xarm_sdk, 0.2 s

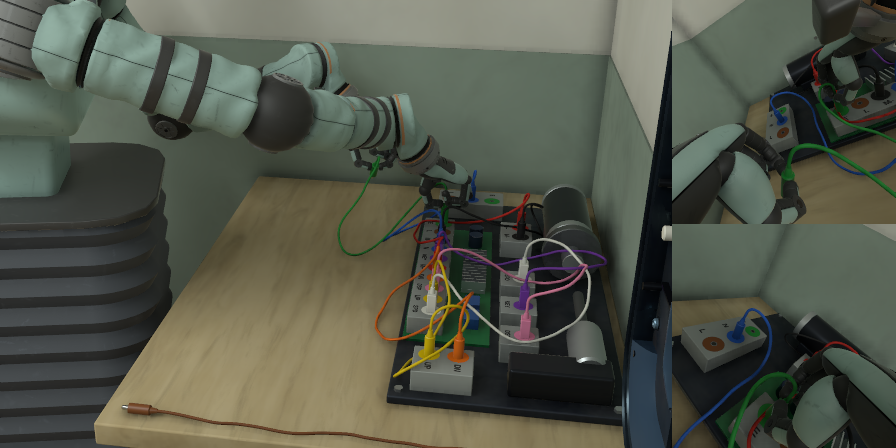R 598 48 904, 0 27 -96, 100 0 0, 0, tips 15 31 89, 15 48 90, 5 36 62. L 504 157 931, 2 -25 -97, -100 -9 0, 3, tips 15 -27 90, 15 -47 92, 6 -38 53. Base. Camera 288 -1314 1484, 9 91 -40, 100 -10 1
right.set_servo_cartesian([598.1, 48.1, 903.8, 179.7, -15.4, 90.2])
right.set_gripper_position(0)
right.move_thumb(15.2, 31.2, 88.5)
right.move_index(15.5, 48.4, 90.2)
right.move_middle(5.4, 36.4, 62.0)
left.set_servo_cartesian([503.5, 157.2, 930.9, 179.7, -14.8, -84.7])
left.set_gripper_position(33)
left.move_thumb(15.0, -27.1, 90.2)
left.move_index(15.4, -47.5, 91.7)
left.move_middle(5.7, -38.2, 52.9)
base.move(0.0, 0.0, 0.0)

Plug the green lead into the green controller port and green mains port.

right.set_servo_cartesian([597.8, 48.0, 894.1, 180.1, -15.2, 90.1])
right.move_thumb(16.7, 44.3, 82.5)
right.move_index(18.0, 35.3, 83.6)
right.move_middle(5.4, 36.4, 59.5)
left.set_servo_cartesian([504.8, 157.4, 930.4, 179.6, -14.8, -84.7])
left.set_gripper_position(5)
left.move_thumb(16.6, -43.2, 80.8)
left.move_index(19.5, -31.5, 79.6)
left.move_middle(5.7, -38.2, 52.8)
base.move(0.2, 0.1, 0.0)
